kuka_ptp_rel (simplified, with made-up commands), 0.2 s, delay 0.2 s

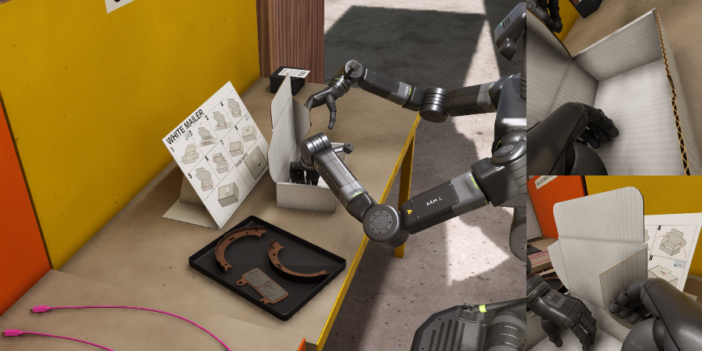R joints 65 27 -31 71 93 -68 4, 623 -96 957, -21 71 -67, 87 45 20, 54, tips 15 12 124, 21 81 125, 4 82 126, -13 82 121, -28 84 109. L joints 63 18 -44 77 58 -75 -17, 604 53 818, 1 0 -100, -58 81 0, 56, tips 15 -12 125, 21 -83 126, 4 -83 125, -12 -82 121, -27 -84 109. Torso joints 213. Base. Camera 93 1512 1810, 35 -78 -52, -92 -39 -5

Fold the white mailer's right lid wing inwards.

R: PTP_REL {A1 -0.04, A2 0.03, A3 0.01, A4 0.09, A5 -0.01, A6 0.01, A7 0.04}
R: GRIP(54.8)
R: SET_middle({middle_x -0.1, middle_y -1.6, middle_z -0.1})
L: PTP_REL {A1 0.13, A2 -0.05, A3 0.01, A4 -0.03, A5 0.02, A6 -0.09, A7 0.05}
L: GRIP(53.6)
L: SET_index({index_x -0.1, index_y 2.5, index_z -0.2})
L: SET_middle({middle_x -0.1, middle_y 1.0, middle_z -0.2})
